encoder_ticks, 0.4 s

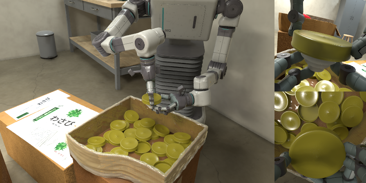R joints 81 24 -57 98 65 -103 -130, 691 -82 672, -1 14 -99, -99 -17 -1, 73, tips 0 -50 144, 12 40 146, -12 40 146. L joints 29 -2 -18 100 75 -46 28, 687 -72 630, 47 -88 0, -87 -47 15, 29, tips 0 23 143, 12 -31 146, -12 -16 143. Torso joints 50. Camera 1503 24 1122, -87 -18 -46, -21 98 1
2972,2324,1403,3158,2785,882,572,73,0,-50,144,12,40,146,-12,40,146,2379,2028,1843,3185,2904,1527,2369,29,0,23,143,12,-31,146,-12,-16,143,50

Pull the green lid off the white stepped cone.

2968,2324,1399,3156,2784,884,571,58,0,-1,132,12,6,138,-12,6,138,2380,2028,1843,3188,2903,1527,2371,37,0,29,145,12,-25,145,-12,-26,146,50
